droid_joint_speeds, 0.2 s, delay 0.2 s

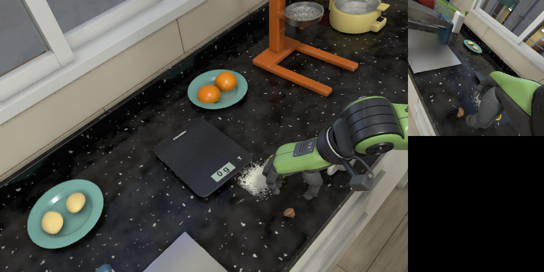R joints -8 16 117 -75 27, 435 -258 90, 0 0 -100, 94 -34 0, 45, tips 15 17 124, 21 77 125, 4 77 125, -12 78 122. Torso joints 926. Camera 521 116 675, 12 -67 -73, -99 -1 -14

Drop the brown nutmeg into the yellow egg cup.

[-0.03, -0.08, -0.21, 0.27, -0.15, 0.58, -0.001, 0.027, -0.003, 0.000, -0.012, -0.003, 0.000, -0.006, 0.000, 0.000, -0.016, 0.000, 0.000]
